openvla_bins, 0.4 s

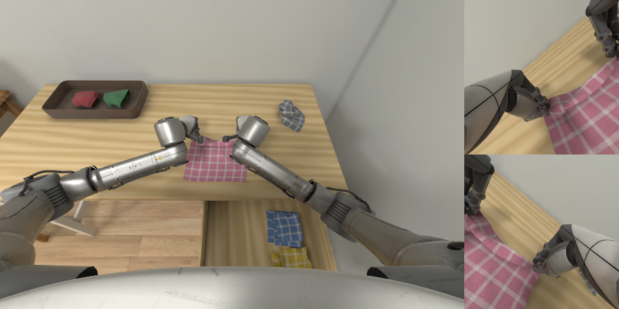R 37 -72 812, -2 45 89, -8 -89 45, 0, tips 17 41 135, 25 53 135, 6 53 136, -11 52 132. L -154 -72 814, 1 45 89, -12 89 -44, 0, tips 17 -43 135, 26 -56 136, 6 -49 135, -11 -51 132. Base. Head 0 56. Camera 1519, 0 -56 -83

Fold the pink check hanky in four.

127 138 107 141 128 128 0 128 128 128 128 128 128 128 128 128 128 128 128 127 139 111 141 130 127 0 128 128 128 128 128 128 128 128 128 128 128 128 128 128 128 128 128
